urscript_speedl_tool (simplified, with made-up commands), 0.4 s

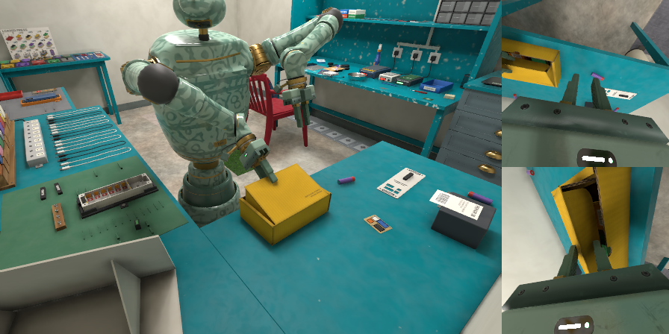R 56 477 683, 51 61 -61, -35 79 50, 30. L 183 381 901, 20 94 -29, 81 1 59, 24. Base. Camera 578, 0 53 85, 100 1 0

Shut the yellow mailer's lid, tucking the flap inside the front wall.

right: speedl(in_tool([0.000, 0.009, -0.005, -0.33, -0.04, 0.03]), a=5)
right: rq_move(156)
left: speedl(in_tool([0.001, 0.000, 0.000, 0.00, 0.00, 0.00]), a=5)
left: rq_move(199)
set_base([0.000, 0.000, 0.000])
